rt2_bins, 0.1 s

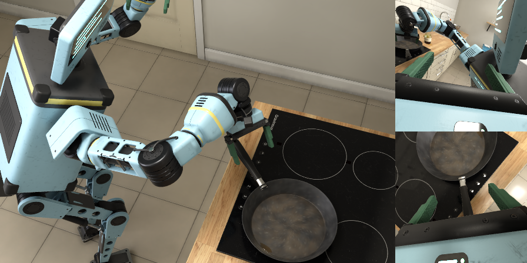R 535 -488 154, 7 -52 -85, -100 -9 -2, 110. L 416 43 367, -47 -88 -7, -88 46 12, 110. Camera 69 -1307 1438, 21 59 -78, 91 -40 -5

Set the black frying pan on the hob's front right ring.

0 128 128 129 128 128 128 1 128 128 128 128 128 128 0
